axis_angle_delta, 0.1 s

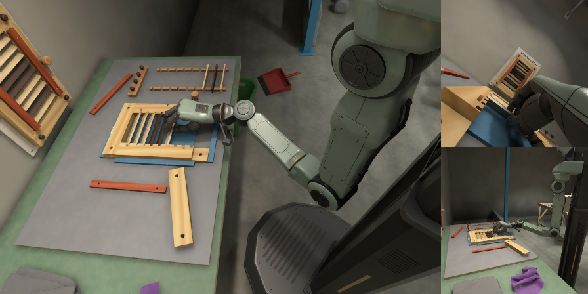R 589 112 49, 62 42 -66, 54 39 75, 6, tips 20 43 149, 31 67 150, 9 68 150, -13 51 67. Base. Camera 16 401 746, 44 -38 -81, -74 -66 -10

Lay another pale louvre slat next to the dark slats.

position: -0.4 -0.5 1.8; rotation: -0.06 0.92 0.39 0.1; gripper: 1.3; thumb: 0.0 -0.4 0.0; index: 0.0 0.5 0.0; middle: 0.0 0.4 0.0; ring: 0.0 0.0 0.0
base: 0.0 0.0 0.0
